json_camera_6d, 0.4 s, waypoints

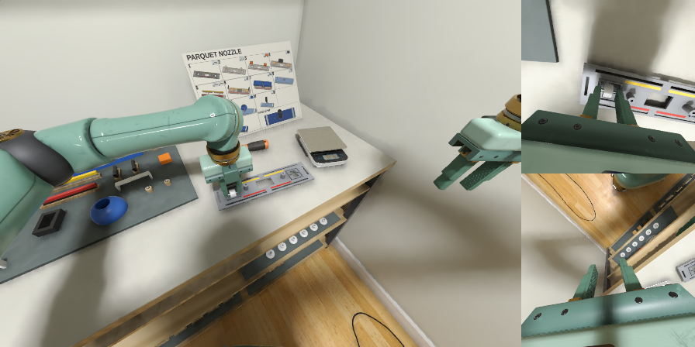R 371 17 329, 1 69 72, -100 -2 3, 40. L -78 44 472, 0 69 73, 93 -27 26, 26. Base. Head 2 47. Camera 405, 0 -69 -73
{"right": {"position": [0.371, 0.017, 0.329], "rotation": [-0.037, 0.722, -0.691, -0.999, -0.020, 0.032], "gripper": 0.040}, "left": {"position": [-0.078, 0.044, 0.472], "rotation": [-0.373, -0.674, 0.638, 0.928, -0.272, 0.255], "gripper": 0.026}, "base": [0.000, 0.000, 0.000], "head": [0.037, 0.814]}

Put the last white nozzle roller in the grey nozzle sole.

{"right": {"position": [0.371, 0.017, 0.329], "rotation": [-0.037, 0.722, -0.691, -0.999, -0.020, 0.031], "gripper": 0.040}, "left": {"position": [-0.081, 0.029, 0.454], "rotation": [-0.374, -0.674, 0.637, 0.927, -0.272, 0.257], "gripper": 0.034}, "base": [0.000, 0.000, 0.000], "head": [0.037, 0.814]}
